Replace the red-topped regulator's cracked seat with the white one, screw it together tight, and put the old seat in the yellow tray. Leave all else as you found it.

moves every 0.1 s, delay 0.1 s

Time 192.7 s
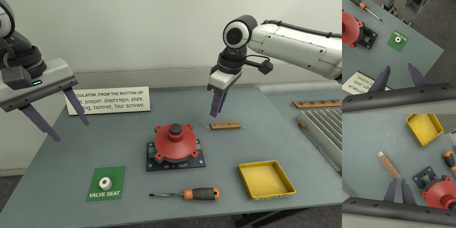C545 R540593345500600501435500424019e596531295 L434579314500600500429500430064e377516266 E500546

R465475474499500500540
R462481471499500500529
R460486470
R460490470
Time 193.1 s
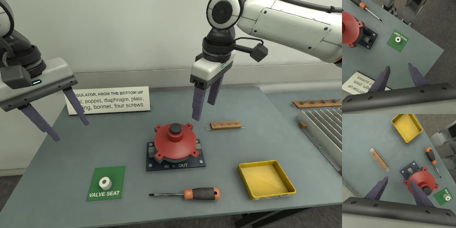C545 R525581334500600501435500424080e589525297 L434579314500600500429500430064e377516266 E500546

R463494473
R469497477e479494505
R478499483
R486500489
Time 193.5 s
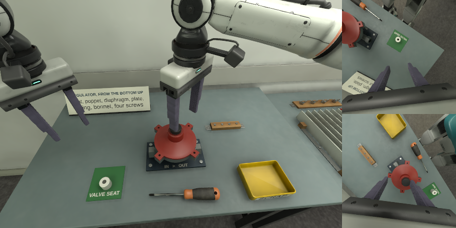C545 R509578322500600500435501424080e579523300 L434579314500600500429500430064e377516266 E500546

R492500494
R496500497
hold
hold
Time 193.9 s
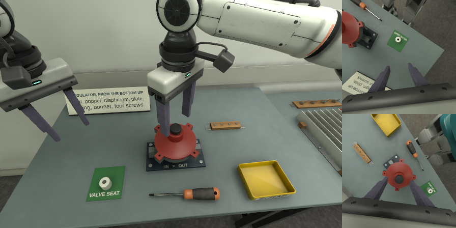C545 R504578318500600500435500424080e576522300 L434579314500600500429500430064e377516266 E500546

hold
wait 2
R500507500
R499515500
R500522500
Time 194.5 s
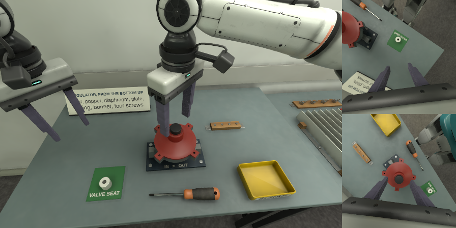C545 R504579318500600500435500424080e576523300 L434579314500600500429500430064e377516266 E500546

R500524501
R500520500
R500513500500500500460
R500507500500500500460
